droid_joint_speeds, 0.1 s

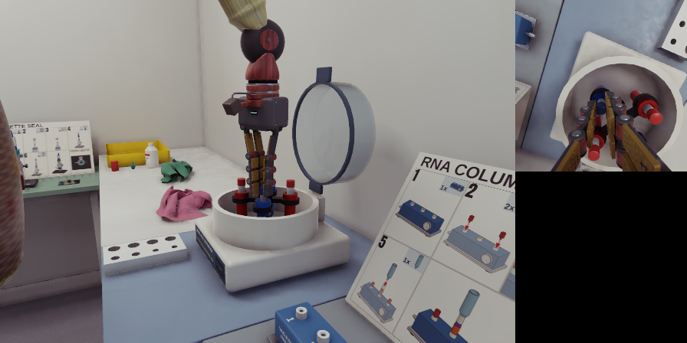R joints 23 35 39 75 1 30 -33, 591 -234 1004, 0 1 -100, -16 99 1, 13. Torso joints 485. Base. Camera 150 -755 1204, 61 75 -24, 77 -63 -1

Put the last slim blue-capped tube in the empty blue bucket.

[0.00, 0.00, 0.00, 0.00, 0.00, 0.00, 0.00, 0.83, 0.000, 0.000, 0.000, 0.00]
